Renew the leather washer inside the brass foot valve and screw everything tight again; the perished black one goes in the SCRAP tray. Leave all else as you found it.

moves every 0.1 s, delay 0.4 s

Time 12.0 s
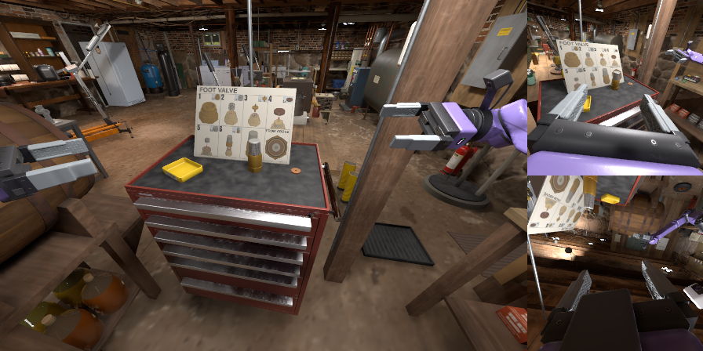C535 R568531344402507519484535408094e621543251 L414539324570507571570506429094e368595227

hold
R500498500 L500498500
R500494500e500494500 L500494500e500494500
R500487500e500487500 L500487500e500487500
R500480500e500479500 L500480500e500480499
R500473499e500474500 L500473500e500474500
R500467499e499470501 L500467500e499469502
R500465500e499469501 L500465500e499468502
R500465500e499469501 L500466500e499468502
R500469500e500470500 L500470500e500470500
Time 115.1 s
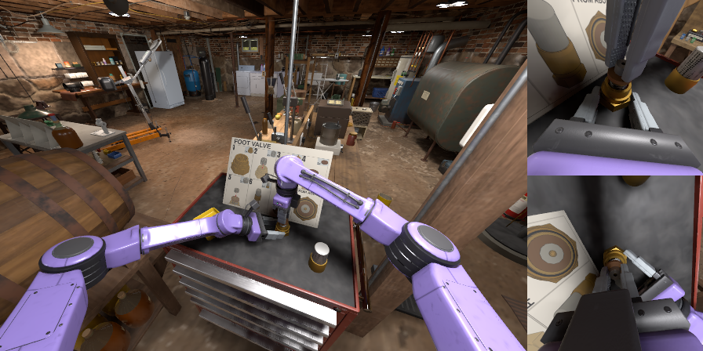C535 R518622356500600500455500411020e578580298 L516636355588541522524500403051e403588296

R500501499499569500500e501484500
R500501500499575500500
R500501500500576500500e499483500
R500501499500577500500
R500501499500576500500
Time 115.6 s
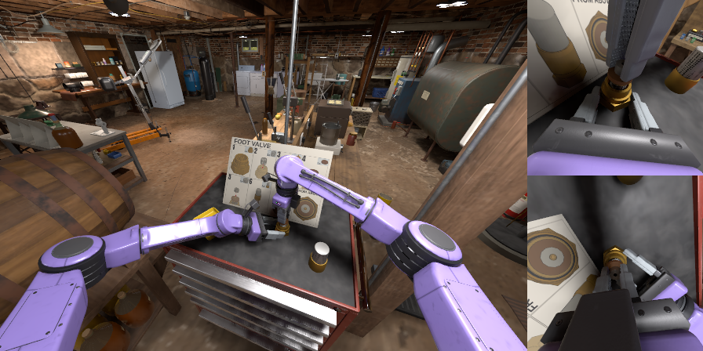C535 R518621356500600501431500427020e579576298 L516635355589541522524500403051e403587296

R500501500500577500500e499481498
R500501500500576500500
R500501500500577500500e497482498
R500501500500576500500
R500501499500576500500e497482497
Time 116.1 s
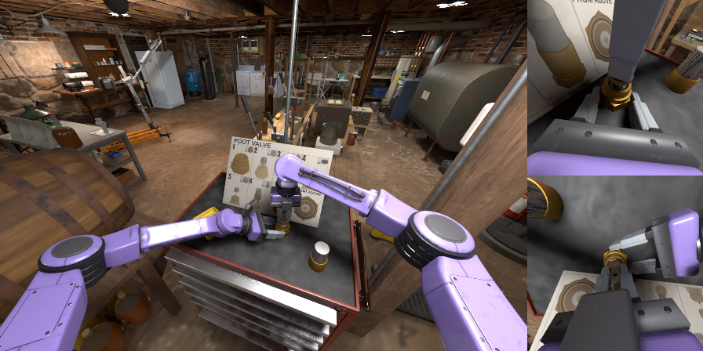C535 R518622356500600501401500511020e579570298 L516635356588541522524500403051e403587296

R500501499500576500500
R500501499500577500500e495483497
R500501500500577501500
R500501500500577501500
R500501500500576501500e491480496
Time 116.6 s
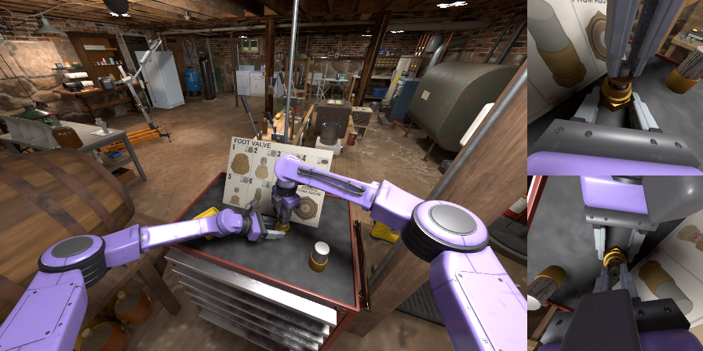C535 R518622356500600501458500591020e578562297 L516635356588541522524500403051e403587296

R500501499499576500500
R500501499499576500500e489483496
R500501499499576500500
R500501499500576500500
R500501499500576500500e486482494
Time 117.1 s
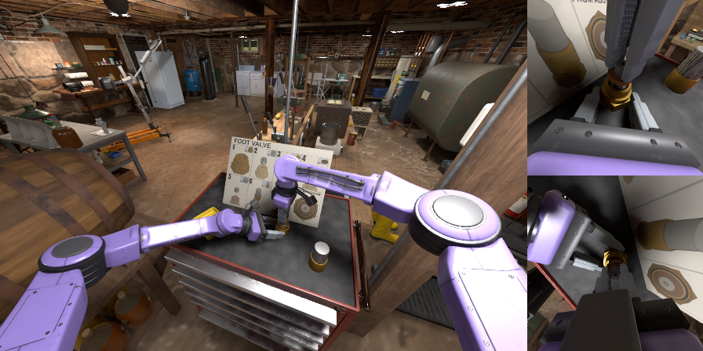C535 R518622356500600501556499583020e575555296 L516635356588541522524500403051e403587296

R500501499500577500500
R500501499500577500500
R500501499500577500500e483484493
R500501499500576500500
R500501499500576500500
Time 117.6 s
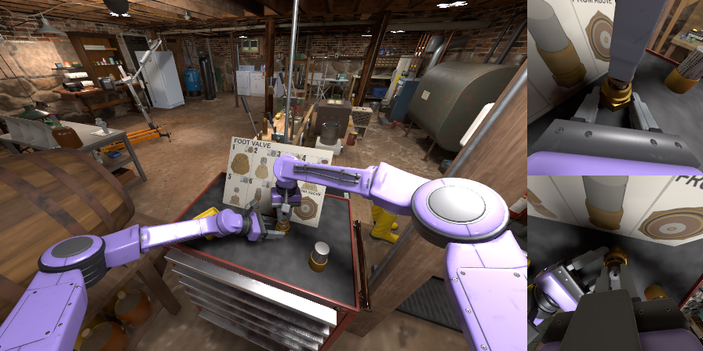C535 R518622356500600500599500485020e569546293 L516635356589541522524500403051e403587296

R500501500500564500500
R500501500500542500500
hold
hold
hold
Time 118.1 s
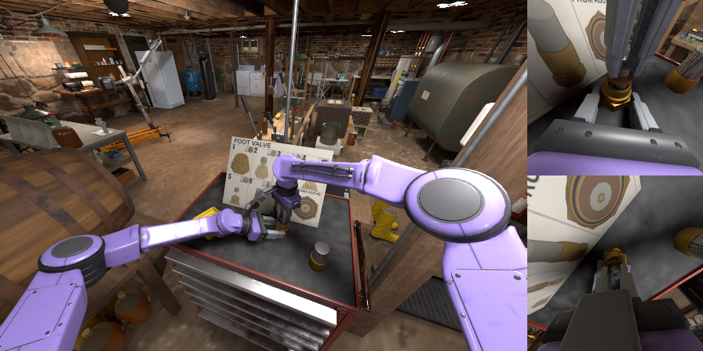C535 R518622356500600500547500412020e564540291 L516635356588541522524500403051e403587296

hold
R500501500500499500514
hold
hold
hold
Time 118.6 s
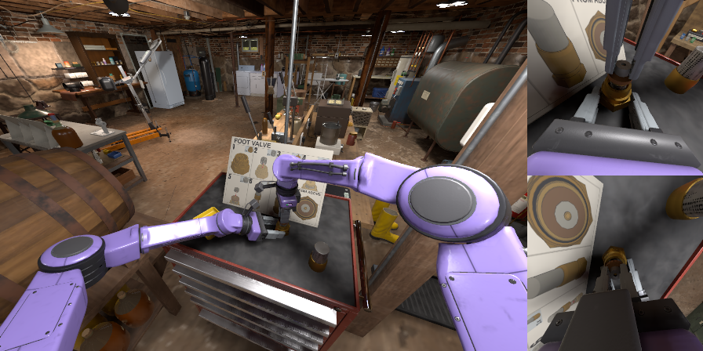C535 R518622356500600500511500401020e560538289 L516635356589541522524500403051e403587296

R500500499500496500500e504502502
R500500499500477500500e509505504
R500500500500455500500
R500500500500437500500e518514508
R500499500500428500500
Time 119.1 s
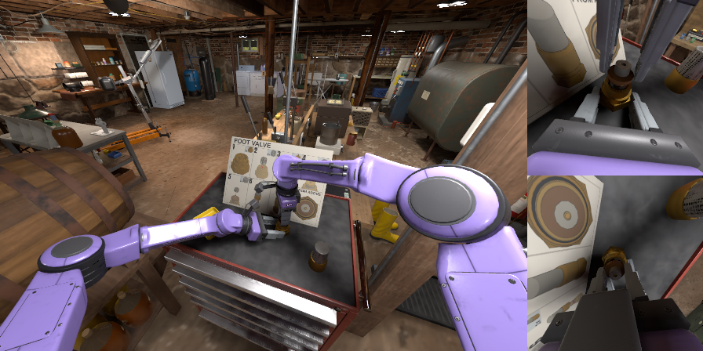C535 R518622356500600500513500401034e560538289 L516635356588541522524500403051e403587296

R500499500500425500500
R500499500500424500500e518518508
R500500500500424500500
R500500501500424500500e516521508
R500500501500424500500
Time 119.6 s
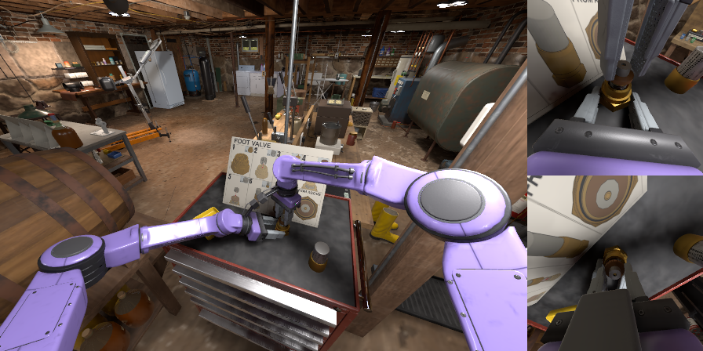C535 R518622356500600500570500429034e565542291 L516635355588541522524500403051e403587296

R500500500500424500500e513520506
R500500500500424500500
R500500499500423500500e512521505
R500500500500423499500
R500500500500423500500e509522505
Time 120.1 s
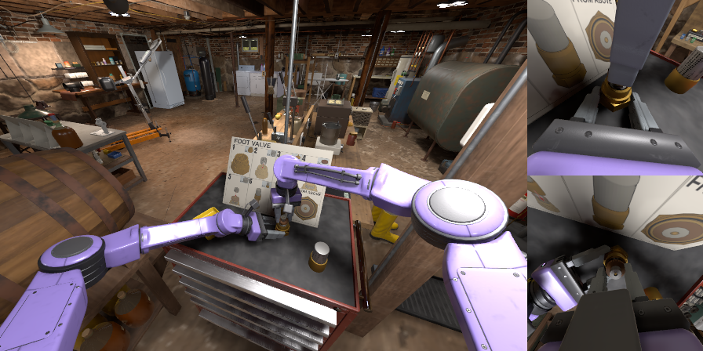C535 R518622356500600500597500523034e572549294 L516635355588541522524500403051e403587296

R500500500500424500500
R501500500500424500500e508522504
R500500500501424500500
R500500500501424500500e506522503
R500500500500424500500
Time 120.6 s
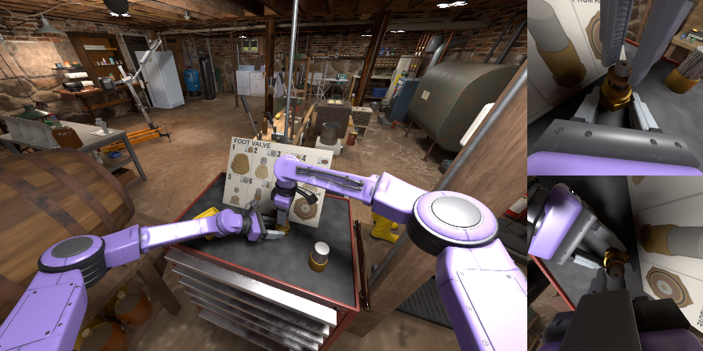C535 R518622356500600500530500595034e576557296 L516635356588541522524500403051e403587296

R500501500500424500500
R500500500500424500500e501520503
R500500500500424500500
R500500500500423500500e502522501
R500500500500423500500
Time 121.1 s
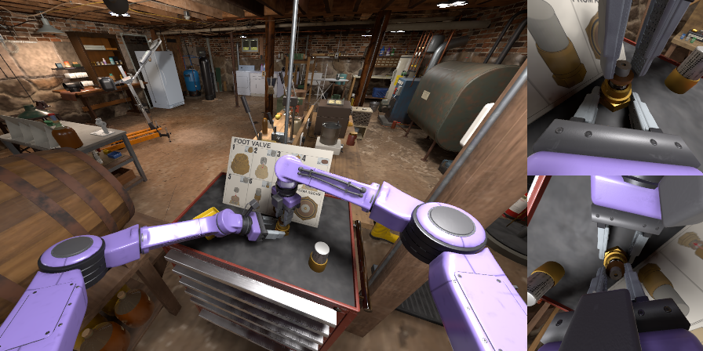C535 R518622356500600500434500575034e578565297 L516635356588541522524500403051e403587296

R500500500500423500500e500521501
R500500500500424500500
R500500500500424500500e499521501 Le500499500
R500501500500428500500
R500501500500447500500
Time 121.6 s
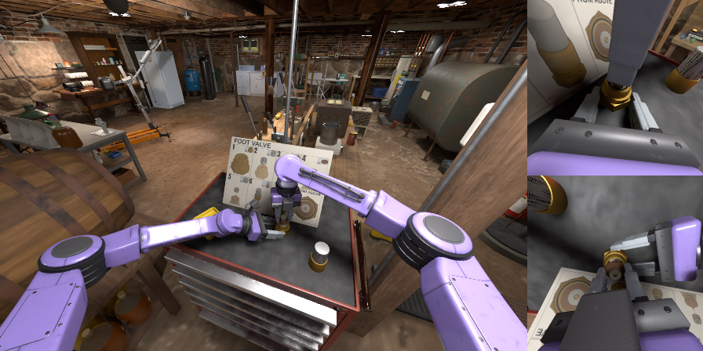C535 R518622356500600500402500482034e578572298 L516635355588541522524500403051e403587296

R500500500500469500500
hold
R500500500500496500466
hold
hold
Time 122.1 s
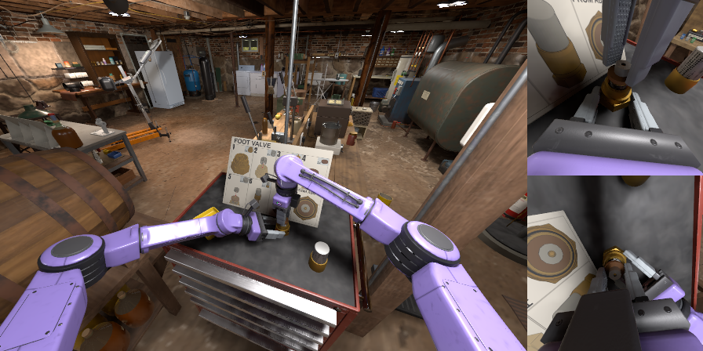C535 R518622356500600500455500411034e578579298 L516635355588541522524500403051e403587296

hold
R500501499500504500500
R500501499500523500500e501497500
R500501499500545500500
R500501500500564500500e502486499
R500501500500573500500
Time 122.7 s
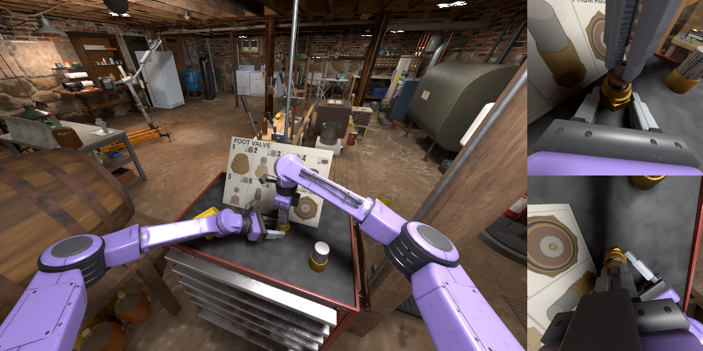C535 R518622356500600500461500408020e578579299 L516635356588541522524500403051e403587296

R500501500500576500500e503483498
R500501500500577500500
R500501500500576500500e501482498
R500502499500576500500
R500502499500576500500e500484498
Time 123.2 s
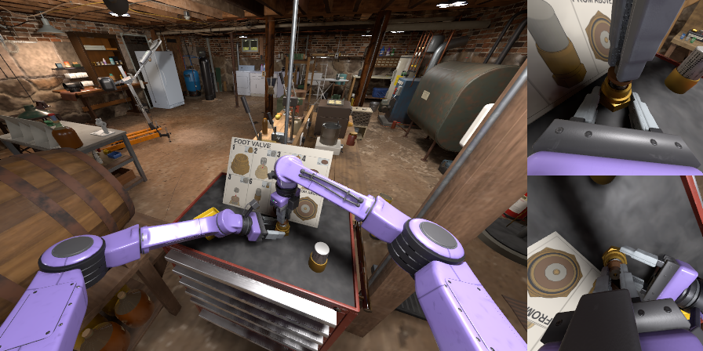C535 R518622356500600500413500451020e578575298 L516636356588541522524500403051e403587296

R500502499500577500500
R500502500500577500500
R500502500500577500500e495481498
R500502500499576500500
R500502499499576500500e495483497
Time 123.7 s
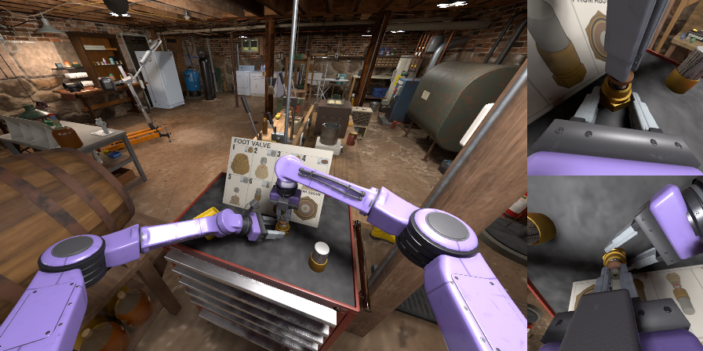C535 R518622356500600501408500540020e579568298 L516635356588541522524500403051e403587296

R500502499500576500500
R500501499500577500500e494481496
R500501499500577500500
R500501499499577501500
R500501499500576500500e490481496
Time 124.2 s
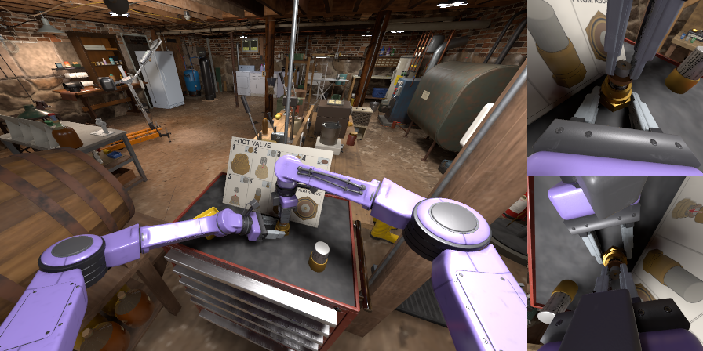C535 R518622356500600500497500600020e577559297 L516635356588541522524500403051e403587296

R500502499500576500500
R500501499500576500500
R500501499500576500500e486481494
R500501500499576501500
R500501500499576500500e484484494
